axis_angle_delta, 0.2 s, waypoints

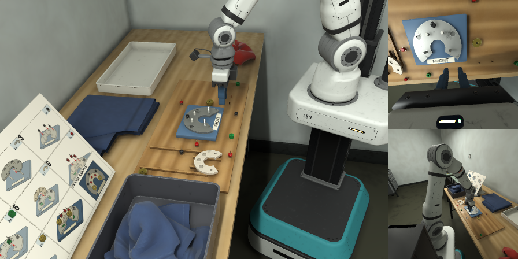R 315 -284 93, 0 0 -100, -94 -35 0, 22. Base. Camera 1149 189 721, -64 -46 -62, -54 84 -6

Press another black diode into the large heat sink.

position: -3.1 3.3 -1.6; rotation: 0.79 0.61 -0.04 0.2
base: 0.0 0.0 0.0
